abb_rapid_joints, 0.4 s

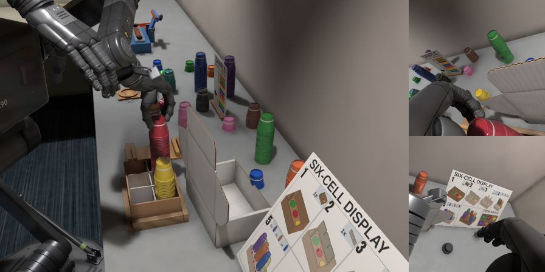R joints 120 41 -68 98 -96 106 -125, 463 -186 439, 0 0 -100, 100 0 0, 96, tips 15 -12 123, 21 106 124, 4 106 125, -13 107 122, -28 104 102. L joints 125 0 -113 77 102 -105 139, 494 29 251, 0 0 -100, -30 -95 0, 34, tips 15 -20 124, 24 -69 125, 6 -69 125, -10 -42 56, -22 -42 51. Torso joints 259. Base. Camera 887 -739 745, -28 80 -54, 94 34 0
T_ROB_R: MoveAbsJ [120.4,41.3,-67.8,98.3,-96.1,106.0,-125.5], vmax, fine, tool0;
T_ROB_R: g_MoveTo 96.0;
T_ROB_R: Set_thumb [15.0,-12.0,123.1];
T_ROB_R: Set_index [21.1,105.6,124.2];
T_ROB_R: Set_middle [4.0,106.3,125.3];
T_ROB_R: Set_ring [-12.5,106.7,121.6];
T_ROB_R: Set_little [-28.1,104.4,102.2];
T_ROB_L: MoveAbsJ [125.4,-0.2,-113.3,77.5,102.3,-105.5,138.6], vmax, fine, tool0;
T_ROB_L: g_MoveTo 33.5;
T_ROB_L: Set_thumb [15.1,-20.2,124.0];
T_ROB_L: Set_index [23.8,-68.9,125.1];
T_ROB_L: Set_middle [6.5,-68.5,125.4];
T_ROB_L: Set_ring [-10.4,-42.3,55.7];
T_ROB_L: Set_little [-22.0,-42.0,50.8];
Set_torso [259.0];
Set_base [0.0,0.0,0.0];

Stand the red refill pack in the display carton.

T_ROB_L: MoveAbsJ [123.9,-0.3,-113.8,78.0,101.3,-104.4,139.6], vmax, fine, tool0;
T_ROB_L: g_MoveTo 18.9;
T_ROB_L: Set_thumb [15.4,-28.1,122.7];
T_ROB_L: Set_index [23.1,-66.0,124.4];
T_ROB_L: Set_middle [6.3,-64.7,124.5];
T_ROB_L: Set_ring [-10.6,-42.6,55.5];
T_ROB_L: Set_little [-21.5,-42.0,50.6];
Set_base [0.0,-0.1,0.0];
